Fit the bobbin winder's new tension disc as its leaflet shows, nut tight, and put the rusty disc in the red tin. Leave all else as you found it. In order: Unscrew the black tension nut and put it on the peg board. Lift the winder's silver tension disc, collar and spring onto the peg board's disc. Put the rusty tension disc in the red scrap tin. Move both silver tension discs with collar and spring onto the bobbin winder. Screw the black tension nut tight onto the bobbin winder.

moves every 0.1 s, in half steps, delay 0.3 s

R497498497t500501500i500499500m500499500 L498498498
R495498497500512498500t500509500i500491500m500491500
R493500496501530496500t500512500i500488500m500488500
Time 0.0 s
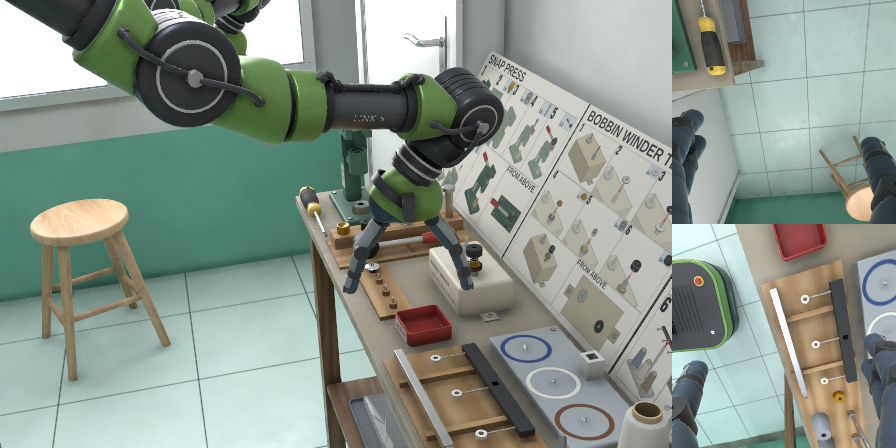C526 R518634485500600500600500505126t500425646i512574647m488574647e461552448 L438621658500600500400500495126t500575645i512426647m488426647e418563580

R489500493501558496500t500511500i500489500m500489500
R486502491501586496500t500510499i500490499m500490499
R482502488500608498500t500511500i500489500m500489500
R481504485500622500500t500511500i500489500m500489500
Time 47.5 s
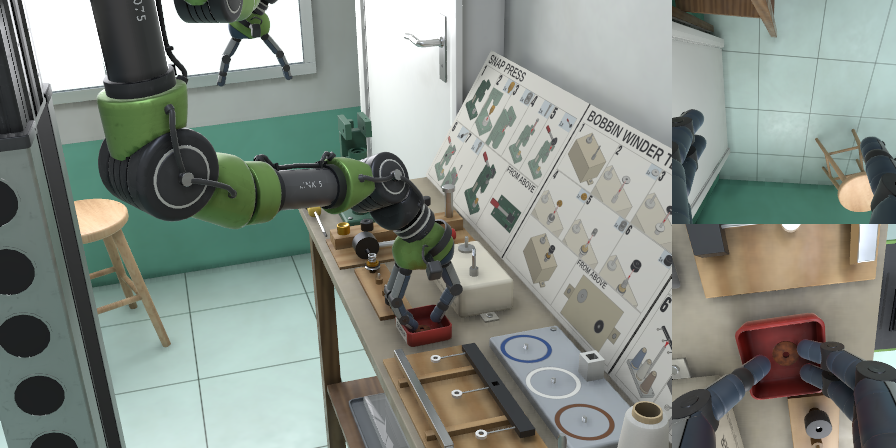C526 R525669519498600500403498477024t500479645i512520647m488521647e450582460 L445621702500600500403500477126t500575645i512426647m488426647e439562623

hold
Rt500496501
Ri500503501
Rm500503501
Rt500496501i500504501
hold
Rm500503501
hold
Rt500495502m500503501
hold
Rt500494502i500505501m500504501
R498494498t500493501
R498486498m500504500
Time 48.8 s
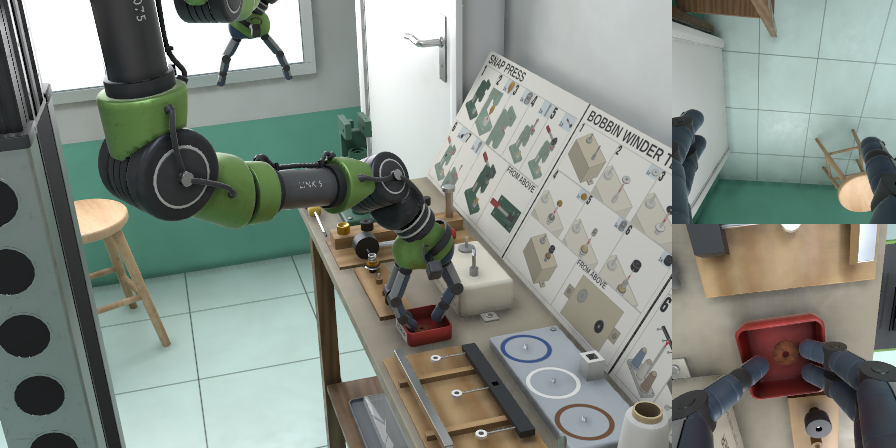C526 R525669519498600500403498477027t500478646i512521646m488522647e450582460 L445621702500600500403500477126t500575645i512426647m488426647e439562623

R498470498i500505501
R498456498t500495500
R494452507t500500499i500501500m500499500
R489460522t500504499i500498500m500497500
R481472549i500497499
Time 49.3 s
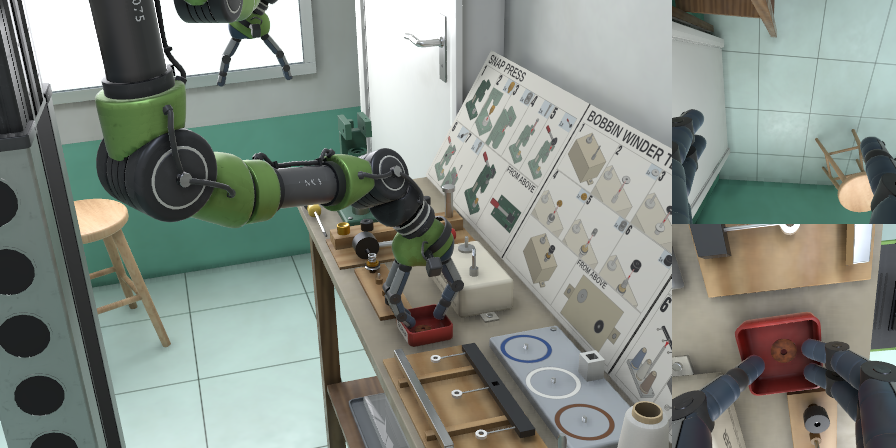C526 R525666519498600500403498477036t500472647i512525647m488525647e449582459 L445621702500600500403500477126t500575645i512426647m488426647e439562623

R470484577
R462490602t500502500
R452494620
R449494632
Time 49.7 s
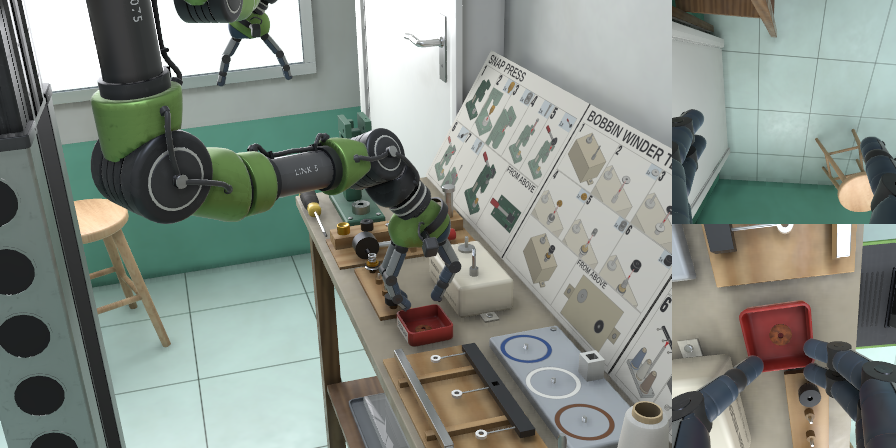C526 R523660524498600500403498477032t500475646i512524647m488523647e450582460 L445621702500600500403500477126t500575645i512426647m488426647e439562623

R447496636
R450496630
R452498618
R461502598
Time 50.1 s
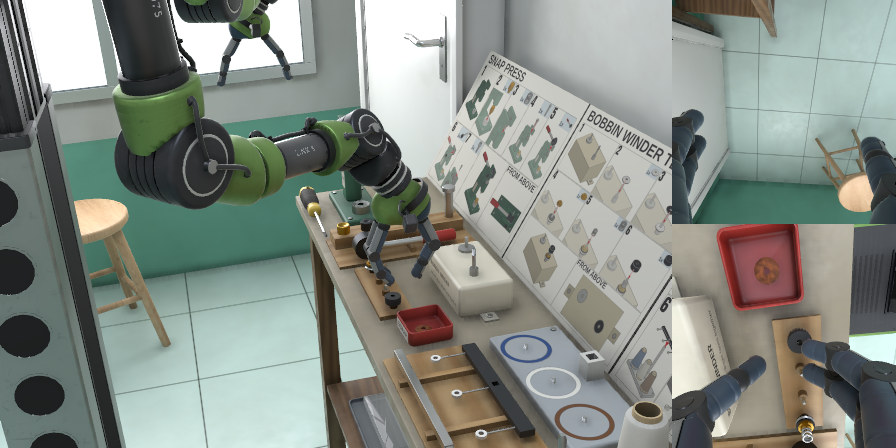C526 R516659543499600499403498477030t500476646i512523646m488523647e456582470 L445621702500600500403500477126t500575645i512426647m488426647e439562623

R469508571
R482510545
hold
hold
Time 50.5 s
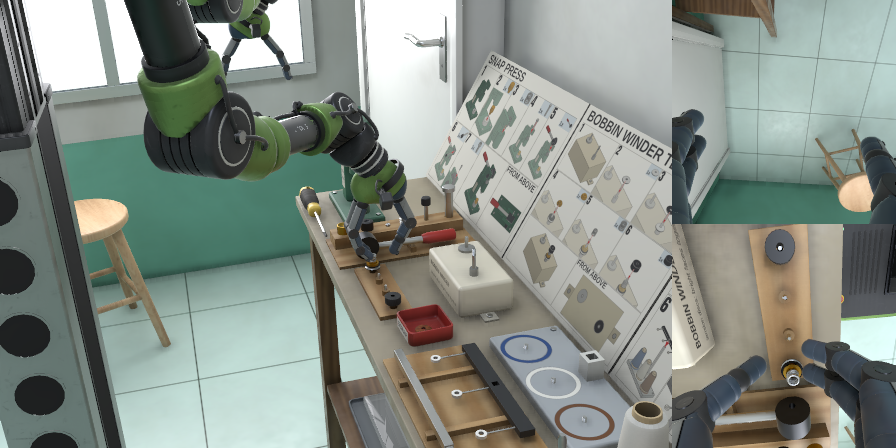C526 R509660562499600499403498477030t500476646i512523646m488523647e459579483 L445621702500600500403500477126t500575645i512426647m488426647e439562622

hold
hold
R497512497
R497524497 L498498498
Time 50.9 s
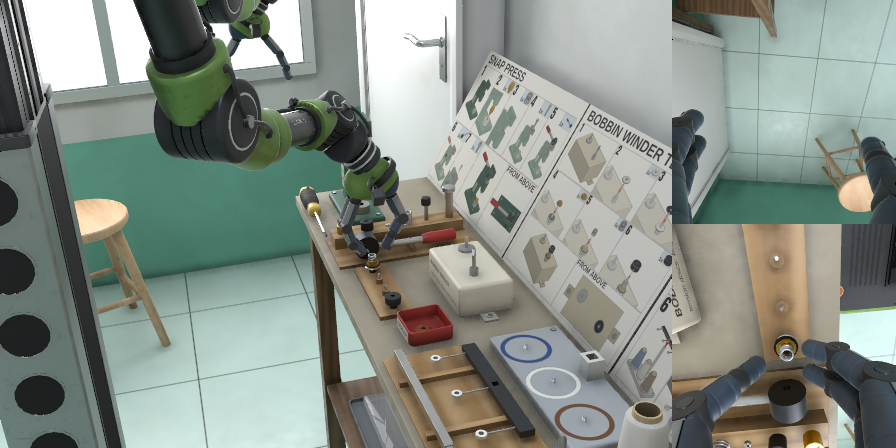C526 R507661566498600500403498477030t500476646i512523646m488523647e460578486 L445621702500600500403500477126t500575645i512426647m488426647e439563622

R497532497
R498536500
R498538500
R498538500
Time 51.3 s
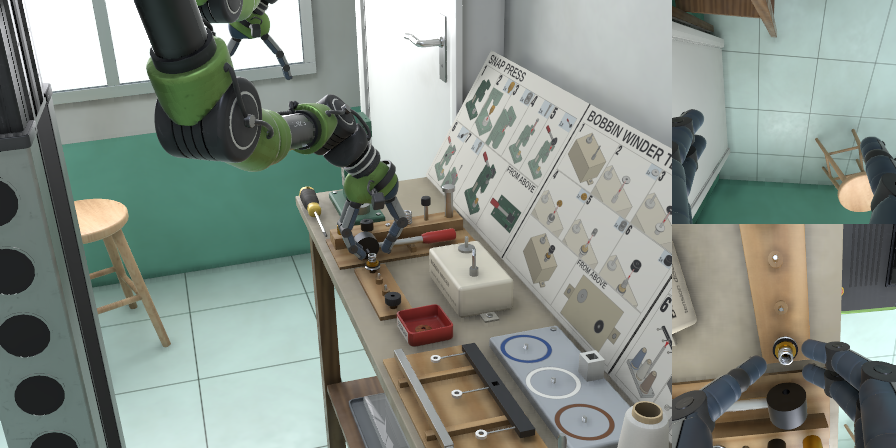C526 R507663566498600499403498477030t500476646i512523646m488523647e460578486 L445621702500600500403500477126t500575645i512426647m488426647e439562622

R498526498
R498514498
hold
hold
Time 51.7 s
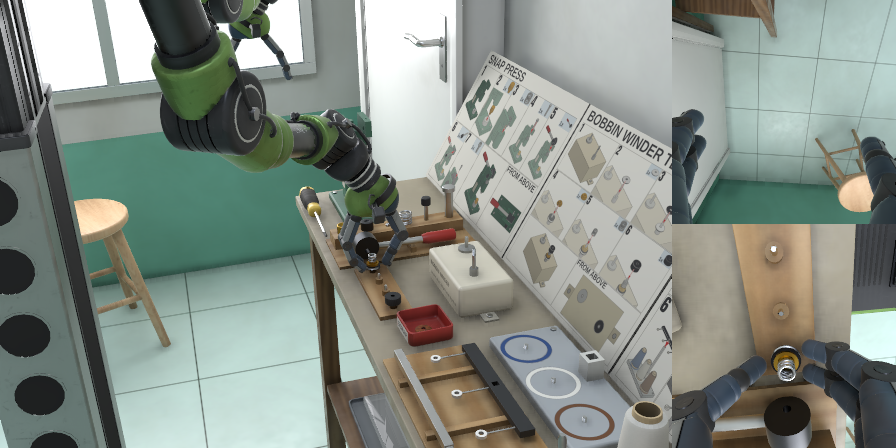C526 R507669566498600499403498477030t500476646i512523646m488523647e461577489 L445621702500600500403500477126t500575645i512426647m488426647e439563622

hold
Rt500505500i500495500m500494500
hold
Rt500506500m500494500
Rt500506499i500495500m500494499
Rt500506499i500495500m500498499
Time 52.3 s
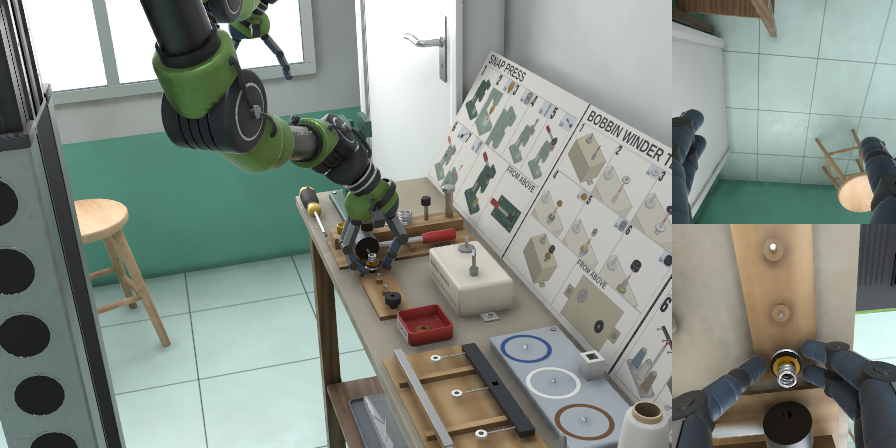C526 R507670567498600500403498477026t500478646i512521646m488520647e462576490 L445621702500600500403500477126t500575645i512426647m488426647e439562622

Rt500506500i500501500
Rt500503499i500499499m500497499
Rm500496499
R498498498i500497499
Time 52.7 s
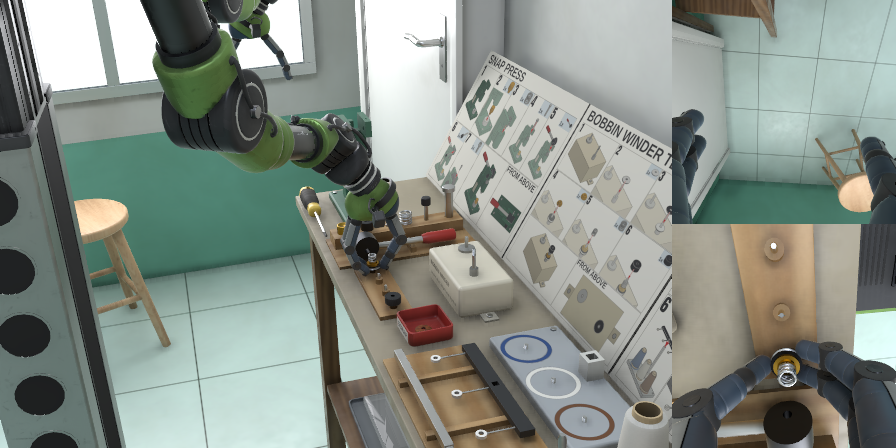C526 R507670567498600500403498477018t500482646i512518647m488517647e461576490 L445621702500600500403500477126t500575645i512426647m488426647e439563622

R498494498
R498492498
hold
hold
